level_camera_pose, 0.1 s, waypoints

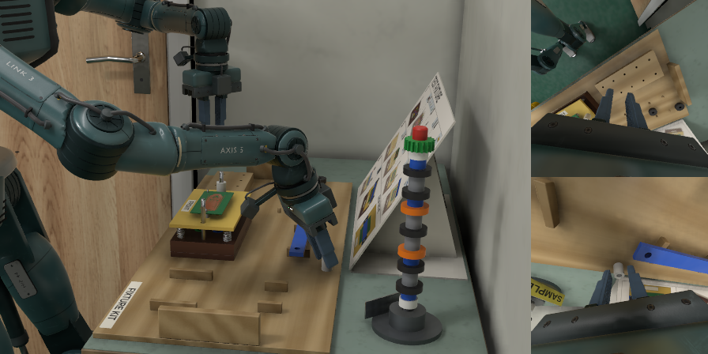R 101 522 1183, 35 93 14, -37 0 93, 28. L -103 401 1532, 0 100 0, 80 0 60, 23. Base. Camera 557, 0 31 95, 100 -1 0
R525630546535593514463500593028 L474600633500600500580500560023 B500500500

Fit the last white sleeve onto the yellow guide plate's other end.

R525631546534593514463500593028 L474600633501600499581500559023
